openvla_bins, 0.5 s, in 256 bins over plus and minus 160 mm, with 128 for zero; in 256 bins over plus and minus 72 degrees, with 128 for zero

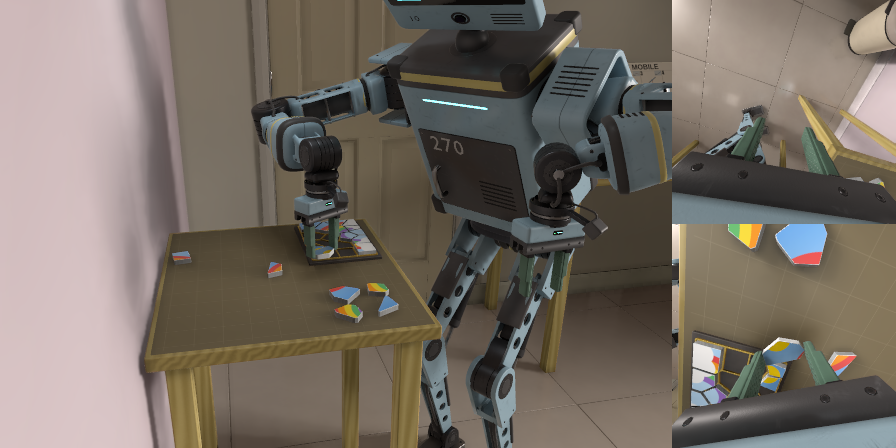R -30 51 1248, 1 94 35, -73 25 -63, 54. L 350 106 982, 0 94 35, -95 11 -28, 52. Base. Camera 542, -1 -94 -35

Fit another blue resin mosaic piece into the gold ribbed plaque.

135 120 149 128 209 159 114 128 128 128 128 128 128 121 128 128 128
